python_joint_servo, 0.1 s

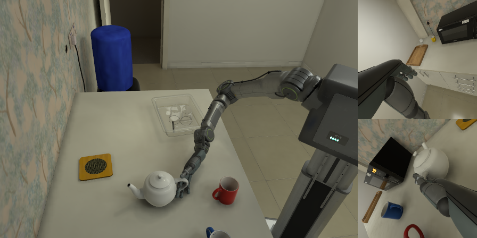R joints -27 53 117 86 -16 60, 450 -416 83, 47 86 -19, 79 -51 -34, 31, tips 74 118 91, 34 160 126, 8 173 131, -22 158 129, -43 123 120. L joints 21 136 124 119 -53 37, 445 409 532, 0 0 -100, -100 0 0, 114, tips 18 13 147, 25 -124 148, 5 -124 149, -15 -125 145, -33 -123 122. Torso joints 931. Camera 1137 -99 994, -66 -44 -61, -59 80 6
right.servo_j([-0.464, 0.917, 2.045, 1.492, -0.287, 1.042])
right.gripper.move(0.031)
right.move_thumb(0.074, 0.118, 0.091)
right.move_index(0.034, 0.160, 0.126)
right.move_middle(0.008, 0.173, 0.131)
right.move_ring(-0.022, 0.158, 0.129)
right.move_little(-0.043, 0.123, 0.120)
left.servo_j([0.369, 2.372, 2.158, 2.074, -0.929, 0.643])
left.gripper.move(0.114)
left.move_thumb(0.018, 0.013, 0.147)
left.move_index(0.025, -0.124, 0.148)
left.move_middle(0.005, -0.124, 0.149)
left.move_ring(-0.015, -0.125, 0.145)
left.move_little(-0.033, -0.123, 0.122)
torso.move(0.931)

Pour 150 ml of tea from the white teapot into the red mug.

right.servo_j([-0.472, 0.919, 2.040, 1.465, -0.281, 1.074])
right.gripper.move(0.027)
right.move_thumb(0.071, 0.118, 0.093)
right.move_index(0.033, 0.145, 0.134)
right.move_middle(0.005, 0.172, 0.132)
right.move_ring(-0.020, 0.164, 0.124)
right.move_little(-0.048, 0.134, 0.113)
left.servo_j([0.363, 2.383, 2.157, 2.083, -0.918, 0.637])
